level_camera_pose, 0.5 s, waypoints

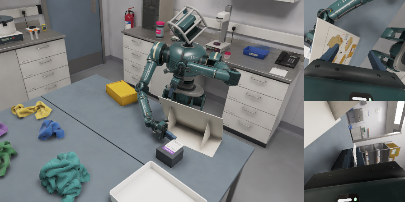R 176 949 1111, 73 9 -67, 7 -100 -6, 12. L 167 766 1362, -20 98 9, 37 -1 93, 89. Base. Camera 1028, 2 53 85, 100 -4 0
R544737528573509433507400494012 L542691591480598509537499593089 B500500500

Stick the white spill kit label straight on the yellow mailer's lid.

R544737528573509433507400494004
